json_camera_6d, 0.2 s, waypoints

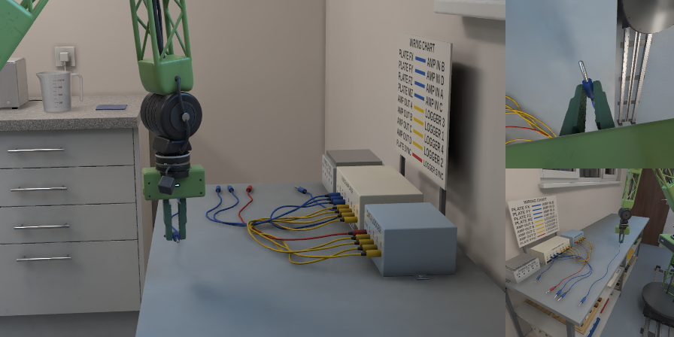R -145 136 1512, 2 98 22, -98 6 -20, 14. Base. Camera 538, -1 -98 -22
{"arm": {"position": [-0.145, 0.136, 1.512], "rotation": [0.203, 0.213, -0.956, -0.979, 0.059, -0.195], "gripper": 0.014}, "base": [0.000, 0.000, 0.000]}

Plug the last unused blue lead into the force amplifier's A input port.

{"arm": {"position": [-0.102, 0.100, 1.536], "rotation": [0.343, 0.201, -0.918, -0.939, 0.082, -0.333], "gripper": 0.000}, "base": [0.000, 0.000, 0.000]}
